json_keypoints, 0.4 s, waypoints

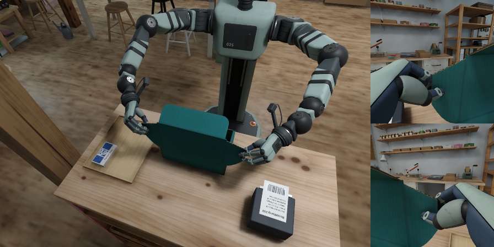R 729 -209 174, 28 81 -52, 94 -12 32, 0, tips 13 33 104, 17 45 105, 4 42 105, -11 39 102. L 738 117 172, 23 -82 -52, -94 -6 -32, 0, tips 15 -32 104, 20 -44 106, 4 -42 103, -10 -38 102. Base. Camera 1118 90 773, -58 -24 -78, -31 95 -5
{"right": {"points": [695.1, -305.6, 236.5, 719.6, -207.4, 171.2, 738.4, -209.9, 177.5], "thumb": [13.3, 32.9, 103.8], "index": [16.6, 44.5, 104.6], "middle": [4.4, 41.7, 105.2], "ring": [-11.0, 39.2, 102.4]}, "left": {"points": [710.3, 215.6, 234.3, 728.7, 116.4, 168.6, 747.6, 117.6, 175.0], "thumb": [14.6, -32.2, 104.0], "index": [19.8, -43.7, 105.9], "middle": [3.6, -42.4, 103.0], "ring": [-10.1, -38.0, 102.1]}, "base": [0.0, 0.0, 0.000]}

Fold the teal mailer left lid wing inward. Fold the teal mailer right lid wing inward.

{"right": {"points": [693.9, -305.4, 237.2, 718.4, -207.2, 171.9, 737.4, -209.7, 178.5], "thumb": [14.4, 50.0, 96.8], "index": [17.3, 36.1, 101.5], "middle": [4.3, 34.9, 101.4], "ring": [-10.0, 36.0, 100.7]}, "left": {"points": [709.9, 215.8, 236.1, 728.3, 116.5, 170.4, 747.7, 117.8, 177.1], "thumb": [13.6, -50.2, 97.0], "index": [16.1, -29.6, 99.8], "middle": [3.7, -41.7, 102.3], "ring": [-10.1, -37.0, 101.1]}, "base": [-0.1, 0.6, -0.001]}
